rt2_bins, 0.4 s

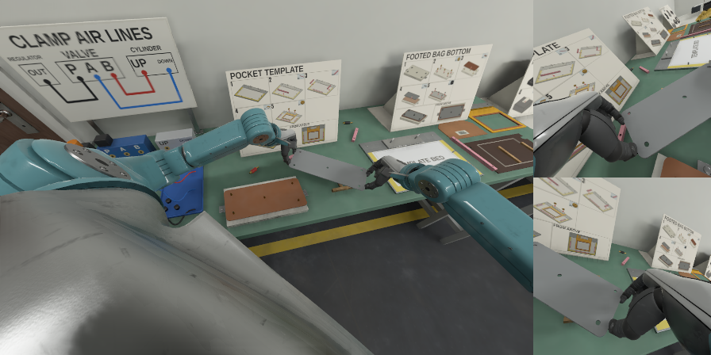R 566 -4 78, -5 30 -95, 97 24 2, 21, tips 14 22 124, 15 72 125, 6 44 73. L 502 241 77, 10 -29 -95, -97 -25 -2, 25, tips 15 -19 124, 16 -74 126, 7 -43 74. Base. Head 38 54. Camera 114 45 536, 46 36 -81, 62 -78 0

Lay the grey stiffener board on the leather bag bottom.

0 128 128 128 128 128 128 221 128 126 129 127 130 129 128 128 126 128 128 128 128 128 128 189 128 128 128 128 127 128 128 128 128 92 114 152 128 128
